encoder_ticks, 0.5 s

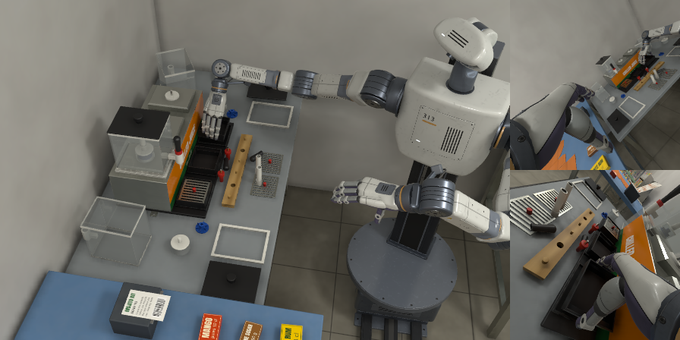R joints -32 54 74 48 82 -91 -95, 150 -788 65, 4 -7 -100, 94 34 1, 96, tips 15 -19 119, 21 107 124, 4 102 126, -13 102 122, -28 106 101. L joints 85 7 -42 69 97 -82 -30, 573 -88 458, 0 -36 -93, 0 93 -36, 96, tips 15 12 123, 21 -106 124, 4 -106 125, -13 -107 122, -28 -104 102. Torso joints 619. Base. Camera 1470 129 1527, -59 -34 -73, -50 87 1
1689,2662,2890,2590,2977,1011,972,96,15,-19,119,21,107,124,4,102,126,-13,102,122,-28,106,101,3010,2131,1571,2829,3149,1118,1701,96,15,12,123,21,-106,124,4,-106,125,-13,-107,122,-28,-104,102,619,0,0,2048

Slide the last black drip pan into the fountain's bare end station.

1699,2662,2881,2574,2977,1016,960,93,14,-11,121,22,99,126,5,95,126,-13,99,122,-28,106,101,3010,2131,1571,2829,3149,1118,1701,96,15,12,123,21,-106,124,4,-106,125,-13,-107,122,-28,-104,102,619,0,0,2048
